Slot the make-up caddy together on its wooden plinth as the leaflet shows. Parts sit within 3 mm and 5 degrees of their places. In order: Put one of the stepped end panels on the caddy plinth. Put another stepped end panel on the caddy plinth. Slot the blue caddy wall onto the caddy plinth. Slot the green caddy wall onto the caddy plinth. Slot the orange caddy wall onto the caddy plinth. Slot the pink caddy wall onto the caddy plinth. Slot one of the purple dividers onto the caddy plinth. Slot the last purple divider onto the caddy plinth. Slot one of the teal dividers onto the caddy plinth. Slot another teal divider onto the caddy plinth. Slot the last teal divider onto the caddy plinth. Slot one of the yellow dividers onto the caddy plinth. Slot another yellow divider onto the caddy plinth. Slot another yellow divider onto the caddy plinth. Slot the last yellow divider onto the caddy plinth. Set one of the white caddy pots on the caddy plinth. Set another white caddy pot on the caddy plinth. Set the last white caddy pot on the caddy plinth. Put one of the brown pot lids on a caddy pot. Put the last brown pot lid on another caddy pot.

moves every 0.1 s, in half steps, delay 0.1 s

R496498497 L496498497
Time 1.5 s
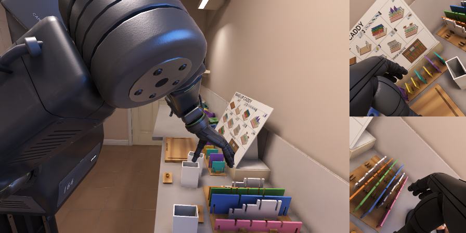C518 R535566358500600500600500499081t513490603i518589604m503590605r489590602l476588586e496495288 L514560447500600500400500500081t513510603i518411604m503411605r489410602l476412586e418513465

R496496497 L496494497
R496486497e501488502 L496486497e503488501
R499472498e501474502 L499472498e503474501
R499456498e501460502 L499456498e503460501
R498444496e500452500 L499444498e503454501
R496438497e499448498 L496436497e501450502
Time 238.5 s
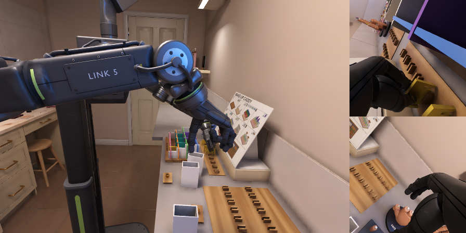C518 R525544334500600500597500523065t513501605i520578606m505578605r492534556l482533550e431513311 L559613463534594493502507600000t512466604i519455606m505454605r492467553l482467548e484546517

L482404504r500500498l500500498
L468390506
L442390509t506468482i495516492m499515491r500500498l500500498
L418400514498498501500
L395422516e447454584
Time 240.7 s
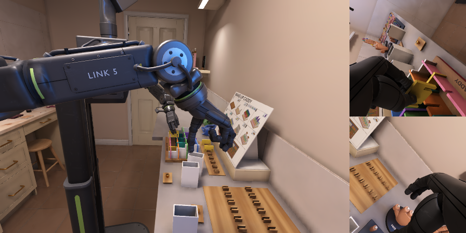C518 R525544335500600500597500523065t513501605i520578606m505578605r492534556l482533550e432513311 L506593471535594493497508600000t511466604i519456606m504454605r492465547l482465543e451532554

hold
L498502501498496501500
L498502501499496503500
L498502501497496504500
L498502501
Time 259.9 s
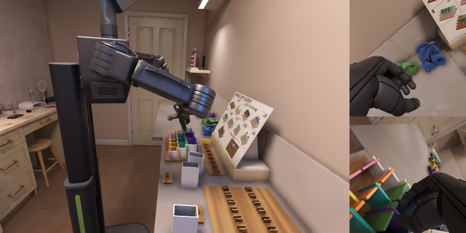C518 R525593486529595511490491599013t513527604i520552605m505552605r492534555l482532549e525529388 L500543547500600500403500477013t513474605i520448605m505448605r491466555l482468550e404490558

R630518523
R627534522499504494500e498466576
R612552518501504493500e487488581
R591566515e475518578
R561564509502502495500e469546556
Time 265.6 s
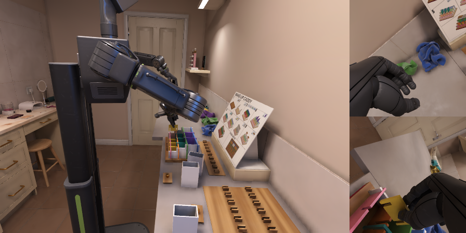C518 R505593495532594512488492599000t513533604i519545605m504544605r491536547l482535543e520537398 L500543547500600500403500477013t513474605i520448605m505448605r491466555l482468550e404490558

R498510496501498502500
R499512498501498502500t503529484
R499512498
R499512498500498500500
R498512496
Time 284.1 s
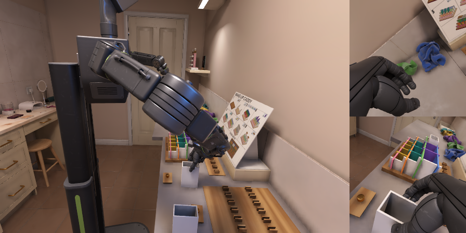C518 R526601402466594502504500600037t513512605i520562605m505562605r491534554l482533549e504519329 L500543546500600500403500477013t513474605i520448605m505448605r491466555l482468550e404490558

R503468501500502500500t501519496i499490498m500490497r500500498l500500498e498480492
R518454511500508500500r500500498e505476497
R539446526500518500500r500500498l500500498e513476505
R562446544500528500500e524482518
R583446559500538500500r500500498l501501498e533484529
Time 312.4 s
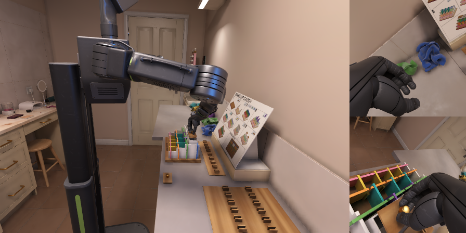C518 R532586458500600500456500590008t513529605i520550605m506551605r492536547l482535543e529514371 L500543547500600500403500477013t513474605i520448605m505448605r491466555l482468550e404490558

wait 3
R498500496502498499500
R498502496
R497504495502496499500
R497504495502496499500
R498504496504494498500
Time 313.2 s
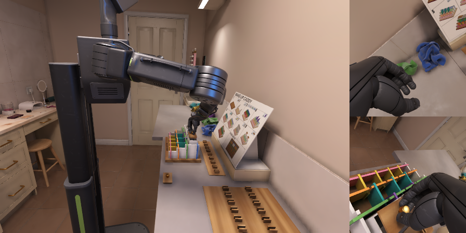C518 R532587458501600501455499589008t513529605i520550605m506551605r492536547l482535543e529514371 L500543547500600500403500477013t513474605i520448605m505448605r491466555l482468550e404490558

R496502497
R496502497504496498500
R498502496502496499500
R498504496502496499500
R498508496502496499500
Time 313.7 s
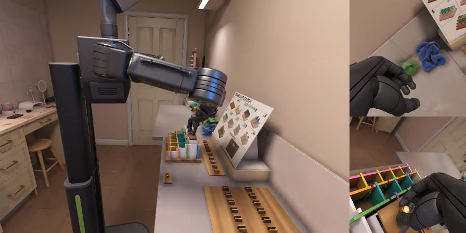C518 R531588457501600503452498588008t513529605i520550605m506551605r492536547l482535543e528516370 L500543547500600500403500477013t513474605i520448605m505448605r491466555l482468550e404490558

R496510497
R498512496
R499512498
R499510498
hold
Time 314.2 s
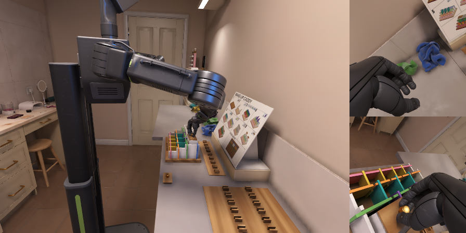C518 R531590457502600504450498587008t513529605i520550605m506551605r492536547l482535543e528518371 L500543547500600500403500477013t513474605i520448605m505448605r491466555l482468550e404490558

hold
Rt501514495
R498500496t500507498i500497499m499496498
R498498496t500499500i500501500m500501500
hold
Rt500498500i500502500m501501500
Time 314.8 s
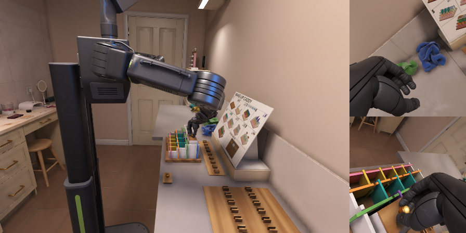C518 R531590457502600503451498587011t513528605i520551605m505552606r492536547l482535543e528518371 L500543547500600500403500477013t513474605i520448605m505448605r491466555l482468550e404490558

Rt500498500i500502500m500502500
R496496497t500497500i500503500m500503500
R496482497t500492500i500507500m500507500r500498502l500499501
R495468494t500498500i500501500m500501500r500498505l501498503
R484462475t500497500i500503500m500503500r500498505l501498505
R470468450500502500500r500500503l500499503
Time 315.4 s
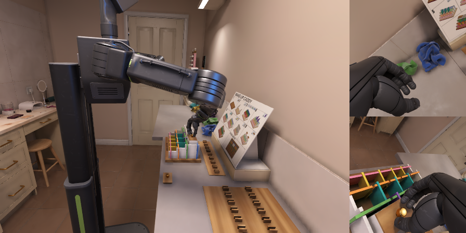C518 R531586456502600504451498587022t513522605i520556605m506557606r492534551l482533546e528516369 L500543547500600500403500477013t513474605i520448605m505448605r491466555l482468550e404490558

R455492422498504501500r500500502e484476428
R441516402r500500502l500500501e475486417
R434536392498504501500e467498414
R431550391498504501500r500500502l500500501e460508415
R432558393497506504500l500500501e455514417
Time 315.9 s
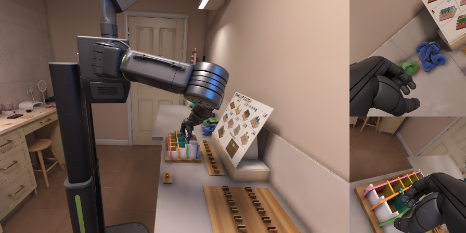C518 R519590437502600503453499588025t513521605i520558605m506559606r492533554l482533548e522513351 L500543546500600500403500477013t513474605i520448605m505448605r491466555l482468550e404490558

R433562394l500500501e451518424
R436568395496504502500l501500502e449518429
R437572399498504501500e448520436
R443570410498504501500
R451568424
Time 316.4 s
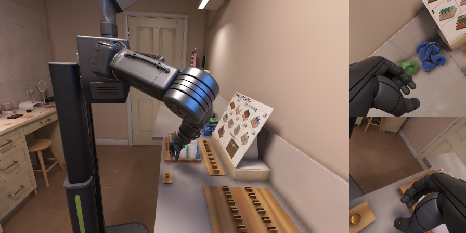C518 R507603417501600501456499590025t513521605i520558605m506559606r492534555l482533550e514516338 L500543546500600500403500477013t513474605i520448605m505448605r491466555l482468550e404490558

R465556444498502501500
R479544464
R489526481
hold
hold
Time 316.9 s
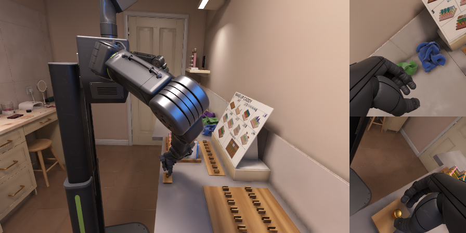C518 R502613408500600501457499590025t513521605i520558605m506559606r492534555l482533550e507520332 L500543546500600500403500477013t513474605i520448605m505448605r491466555l482468550e404490558

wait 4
R498500501
hold
hold
hold
R498510501498500501500t500498500i500502500m499501500
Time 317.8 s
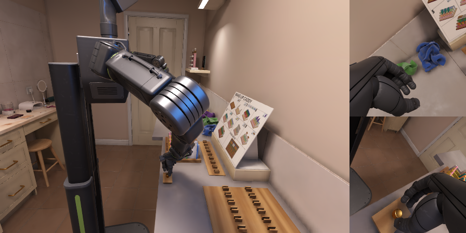C518 R502613408500600501457500590025t513521605i520558605m506559606r492534555l483533550e508520333 L500543546500600500403500477013t513474605i520448605m505448605r491466555l482468550e404490558

R498522501t500504500i500497500m499496500
R498528501t500506500i500495500m500494500
R497526499m500494500
R497516499t500506500i500495500m500494500
R497508499t500506500i500495500m500494500
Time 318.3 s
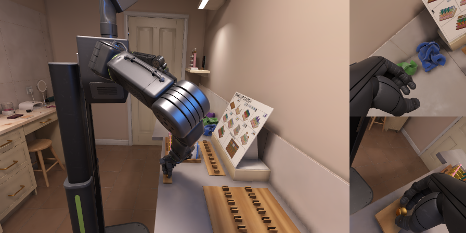C518 R502617408500600500457500590016t513525605i520554605m505554606r492534555l482533550e509523335 L500543546500600500403500477013t513474605i520448605m505448605r491466555l482468550e404490558

Rt500506499i500495500m500494499
Rt500501499i500494500m500499499
Rt500508498i499498499m500496498
Rt501514496i499496498m500494497r500500498l500500498
Rt502519493i498494497m500492496
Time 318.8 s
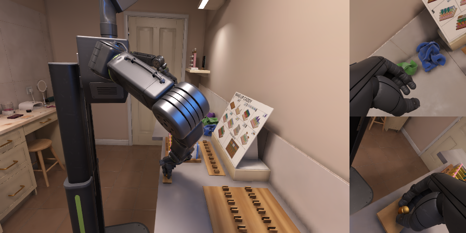C518 R501618408500600500457500590010t513528605i520550606m505550606r492534555l482533550e509524335 L500543547500600500403500477013t513474605i520448605m505448605r491466555l482468550e404490558

R499498498r500500497l500500498
R499484498t502516494m499491496l500500498
R499464503i499492497r500500498
R504440518r500500498l500500498e495480485
R509420538
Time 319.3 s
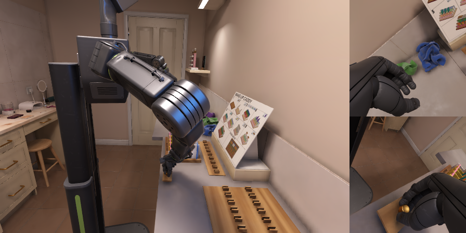C518 R502615408500600500457500590008t513530605i520551605m505550605r492533552l482533547e508522334 L500543546500600500403500477013t513474605i520448605m505448605r491466555l482468550e404490558

R520412566t501515495m500492497r500500498l500501498
R528414588
R532422606m500493497r500501498l500501498
R534430615e562484581
R533436619e562484595
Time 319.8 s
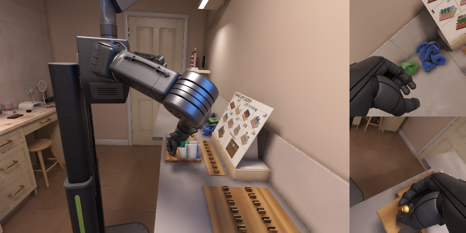C518 R507598425500600499457501590008t513530605i521550605m505549606r492534549l482534544e514518339 L500543546500600500403500477013t513474605i520448605m505448605r491466555l482468550e404491558

R535442623502498499500e557486599
R536446624r499501499l500501499e550492607
R536452624e543494610
R537456626e535492614
R538460628e527494615
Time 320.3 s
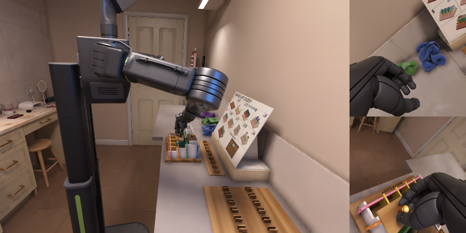C518 R516585454500600499456501590008t513530605i521550605m505549606r491535547l482536543e527515366 L500543547500600500403500477013t513474605i520448605m505448605r491466555l482468550e404490558

R539466630502500499500e518500619
R540470629e509506624
R540478629502498499500e499512626
R540488629e488516629
R535506618
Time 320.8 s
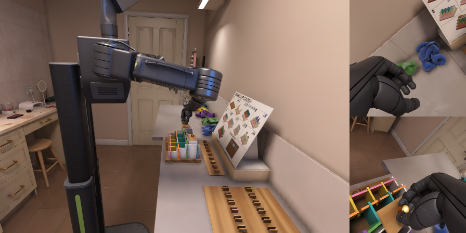C518 R524580480499600499455500589008t513530605i521550605m505549606r491535547l482536543e529516387 L500543547500600500403500477013t513474605i520448605m505448605r491466555l482468550e404490558

R530522603
R521534569
R512536536
R506526513503500496500
hold
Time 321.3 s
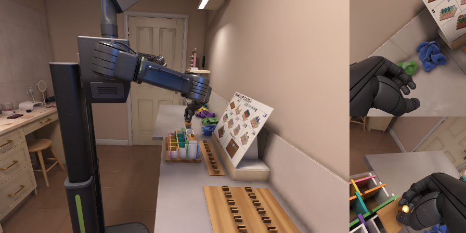C518 R529585498499600500455500589008t513530605i521550605m505549606r491535547l482536543e523522409 L500543547500600500403500477013t513474605i520448605m505448605r491466555l482468550e404490558

hold
hold
hold
hold
hold
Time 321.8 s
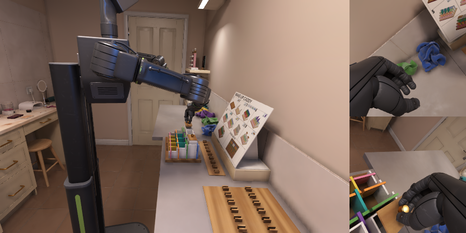C518 R529586498500600500455500589008t513530605i521550605m505549606r491535547l482536543e523523409 L500543547500600500403500477013t513474605i520448605m505448605r491466555l482468550e404490558

hold
R499498494
hold
Rt500515494i497492497r500501499
hold
hold
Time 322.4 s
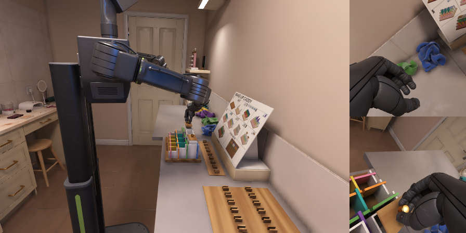C518 R529586498500600500455500589008t513530605i521551605m505549606r491535547l482536543e523523409 L500543547500600500403500477013t513474605i520448605m505448605r491466555l482468550e404490558

R496500497
R496504497499500498500
R496508497498500496500
R498508496498498496500
R498508496498498496500
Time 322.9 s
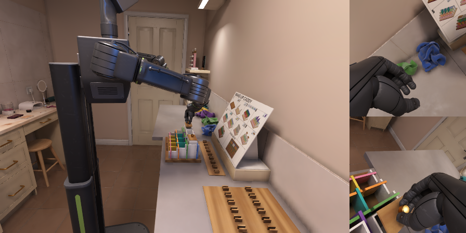C518 R529587498501600500455501589008t513529604i520551605m505549605r491536547l482536542e523523409 L500543547500600500403500477013t513474605i520448605m505448605r491466555l482468550e404490558

R498510496498498496500
R496512497
R496512497
R498512496
R499512498
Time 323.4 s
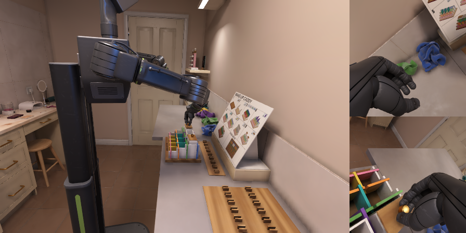C518 R529590498503600499454503589008t513529604i520551605m505549605r491536547l482536542e522524410 L500543547500600500403500477013t513474605i520448605m505448605r491466555l482468550e404490558

R499508498
hold
R498498496
hold
hold
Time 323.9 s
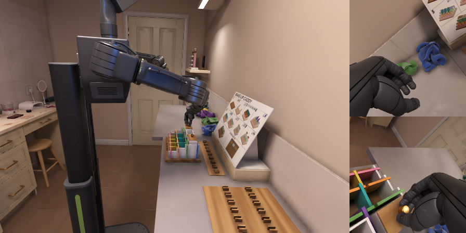C518 R529591498503600499454503589008t513529604i519550605m505549605r491536547l482536542e522525410 L500543547500600500403500477013t513474605i520448605m505448605r491466555l482468550e404490558

hold
hold
hold
Rt500509498i500496499m500497499 Lt500504500i500496500m500495500
R496496497t500501500i500499500m500499500 Lt500510500i500490500m500490500
Rt500499500i500501500m500501500e497508504 Lt500515500i500485500m500485500
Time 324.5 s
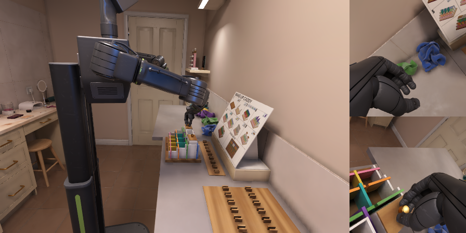C518 R529591498503600499454503589009t513528605i520550605m505549605r491536547l482536542e522525410 L500543547500600500403500477018t512476605i520446605m505445605r491466555l482468550e404490558

Rt500499500i499502500m500502500 Lt500517500i500483500m500483500
Rt500499500i499502500m500502500 Lt500518500i500483500m500483500
R498494496t500498500i500503500m500503500 Lt500518500i500483500m500483500
R499484498t500493500i500507500m500507500r500500501l500499501 Lt500517498i500487499m500483499
R498470496i500505500r500498505l501498503
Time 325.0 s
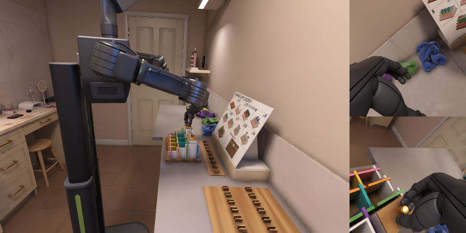C518 R529590498503600499454503589014t513526605i519553605m505552606r491536547l482536542e522526410 L500543547500600500403500477066t512500605i520421606m505422606r491466555l482468550e404490558

R487452491i500503500r500499504l501498505 Li500494499m500494500
R474438481t500500499i500499500m500501500r500500504l500499503
R456422472t500495500i501505500m500505500r500500504
R446414464t500490500i501510500m500511500r500499504l500500501
R439412460t500485500i500515500m500515500
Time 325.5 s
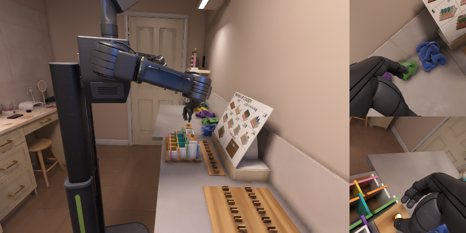C518 R526580496504600499454503589027t513520605i520559605m505559606r492535552l482533547e525520405 L500543547500600500403500477081t512510603i520411604m505410606r491466555l482468550e404490558

R443420463t500483500i500517500m500517500l500500501
R453436469t500482500i500518500m500517500l500500501
R466452478498500501500t500484498i500515498m500516499l500500501
R478472486t500490498l500500501
hold
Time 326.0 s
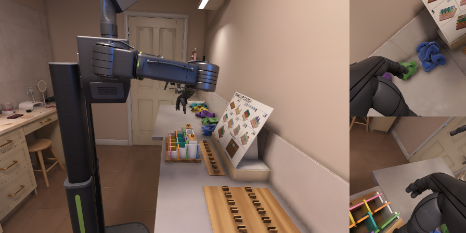C518 R515565489504600499454503589079t513494605i520586605m505585606r492534555l482533548e529510396 L500543547500600500403500477081t512511603i520411604m505410606r491466555l482468550e404490558

R496496495i500503499l501500501
hold
hold
hold
hold
